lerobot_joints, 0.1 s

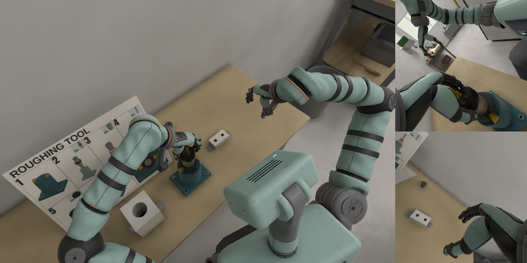R joints 141 76 -69 113 -123 120 -153, 482 -151 247, 0 0 -100, 100 3 0, 60, tips 13 3 105, 20 76 106, 6 76 105. L joints -51 141 109 99 158 -88 2, 459 106 190, 1 0 -100, -11 99 0, 50, tips 14 -7 105, 20 -69 105, 5 -68 106. Torso joints 94. Camera 133 205 816, 51 -21 -83, -43 -90 -3
{"right_j1.pos": 141.2, "right_j2.pos": 76.4, "right_j3.pos": -68.5, "right_j4.pos": 113.0, "right_j5.pos": -122.5, "right_j6.pos": 119.7, "right_j7.pos": -152.8, "right_grip.pos": 75, "right_thumb_x.pos": 13.0, "right_thumb_y.pos": 3.0, "right_thumb_z.pos": 104.5, "right_index_x.pos": 19.7, "right_index_y.pos": 75.6, "right_index_z.pos": 105.6, "right_middle_x.pos": 5.6, "right_middle_y.pos": 75.9, "right_middle_z.pos": 105.2, "left_j1.pos": -51.1, "left_j2.pos": 141.4, "left_j3.pos": 109.1, "left_j4.pos": 99.0, "left_j5.pos": 157.8, "left_j6.pos": -87.7, "left_j7.pos": 2.5, "left_grip.pos": 62, "left_thumb_x.pos": 14.3, "left_thumb_y.pos": -6.6, "left_thumb_z.pos": 104.5, "left_index_x.pos": 19.9, "left_index_y.pos": -69.2, "left_index_z.pos": 105.2, "left_middle_x.pos": 5.0, "left_middle_y.pos": -68.4, "left_middle_z.pos": 105.6, "t1.pos": 93.9}

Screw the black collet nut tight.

{"right_j1.pos": 141.2, "right_j2.pos": 76.4, "right_j3.pos": -68.5, "right_j4.pos": 112.9, "right_j5.pos": -122.6, "right_j6.pos": 119.7, "right_j7.pos": -152.9, "right_grip.pos": 75, "right_thumb_x.pos": 12.6, "right_thumb_y.pos": 2.3, "right_thumb_z.pos": 104.5, "right_index_x.pos": 19.6, "right_index_y.pos": 75.5, "right_index_z.pos": 105.6, "right_middle_x.pos": 5.7, "right_middle_y.pos": 76.1, "right_middle_z.pos": 105.2, "left_j1.pos": -40.3, "left_j2.pos": 137.4, "left_j3.pos": 99.6, "left_j4.pos": 107.4, "left_j5.pos": 143.9, "left_j6.pos": -78.8, "left_j7.pos": 28.1, "left_grip.pos": 68, "left_thumb_x.pos": 14.3, "left_thumb_y.pos": -4.6, "left_thumb_z.pos": 104.5, "left_index_x.pos": 19.1, "left_index_y.pos": -71.7, "left_index_z.pos": 105.1, "left_middle_x.pos": 5.0, "left_middle_y.pos": -72.4, "left_middle_z.pos": 105.6, "t1.pos": 93.4}
